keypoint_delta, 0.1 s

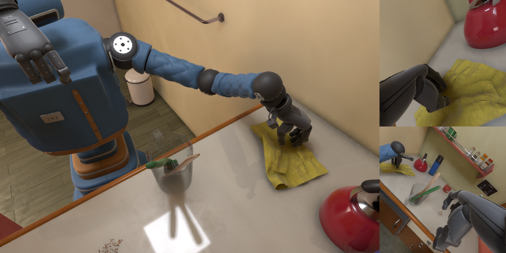R -295 288 407, 0 100 0, 68 0 -74, 28, tips 17 16 108, 27 77 109, 6 44 75, -13 40 66. L 269 575 450, -4 100 -1, -100 -4 2, 17, tips 17 -31 123, 25 -65 124, 6 -64 124, -14 -66 121. Camera 602, -4 74 67, 100 5 0

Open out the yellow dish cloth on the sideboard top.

R500500500497500503503500497t500500500i500500500m500500500r500501499 L500512500496500500505500500t500502500i500499500m500500500r500500500
